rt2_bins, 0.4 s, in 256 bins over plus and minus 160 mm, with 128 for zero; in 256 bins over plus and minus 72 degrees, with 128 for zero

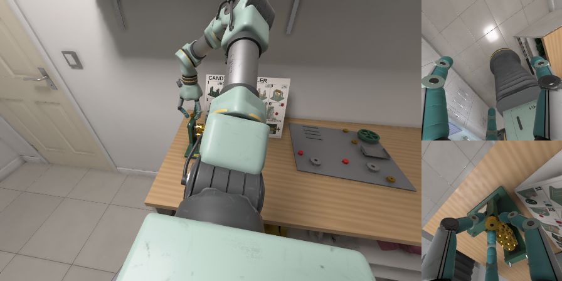R 230 -693 166, 0 1 -100, -94 -34 0, 32, tips 0 -24 146, 21 12 146, -21 12 146. L 452 11 433, 0 0 -100, 0 -100 0, 142, tips 0 82 147, 71 -41 147, -71 -41 147. Base. Head -80 42. Camera 39 -86 580, 13 -73 -67, -98 -18 0

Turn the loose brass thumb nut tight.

0 128 128 128 128 127 215 204 128 130 128 126 127 128 130 126 128 128 128 128 128 128 128 0 128 128 128 128 128 128 128 128 128 128 128 128 128 128
